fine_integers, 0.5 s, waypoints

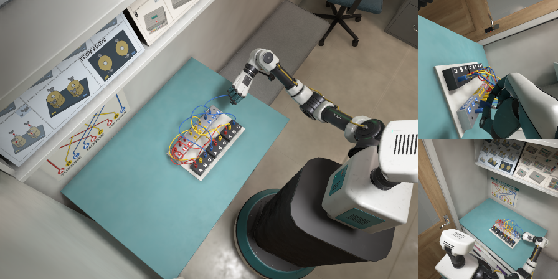R 557 -264 113, 44 39 -80, -25 92 31, 2, tips 18 33 107, 19 56 108, 7 45 62, -10 43 56, -22 42 51. Base. Camera 401 447 1272, 13 -39 -91, -91 -41 5
55671,-26380,11263,-2317,25738,5024,202,1844,3344,10675,1860,5588,10763,665,4505,6228,-1014,4338,5556,-2194,4199,5102,0,0,0

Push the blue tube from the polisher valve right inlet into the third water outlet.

55292,-26083,11552,-2326,25707,4976,0,1847,4018,10294,1962,4985,10468,665,4507,6219,-1047,4286,5567,-2143,4160,5158,405,-739,140
